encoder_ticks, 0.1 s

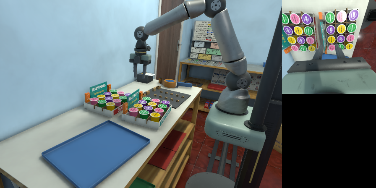R joints -22 22 -5 97 2 61 -79, 527 158 996, 1 0 -100, -100 -9 -1, 40. Torso joints 469. Base. Camera 50 1029 1262, 44 -83 -35, -87 -48 4
1797,2297,1988,3148,2073,2744,1147,40,469,0,0,2048

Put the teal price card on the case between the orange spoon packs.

1791,2253,1990,3170,2068,2768,1156,40,469,0,0,2048
